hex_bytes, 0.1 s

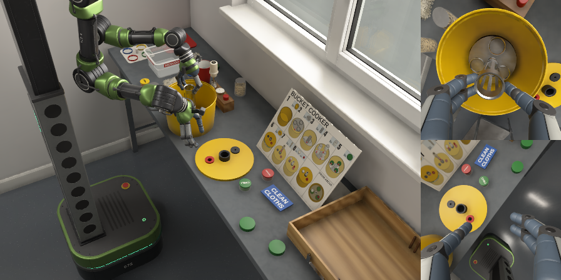R -56 1110 1218, 34 93 -12, -34 1 -94, 66, tips 0 -42 146, 12 41 147, -12 41 147. L -98 1149 1568, -4 100 3, 80 5 -60, 40, tips 0 28 144, 12 -29 146, -12 -28 146. Base. Camera 2152, 0 68 73, 100 1 0

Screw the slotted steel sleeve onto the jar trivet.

8008008008008008007A48008008008008008008008008007FA7FA83A800800800CD3800800800800800800800800800800800800
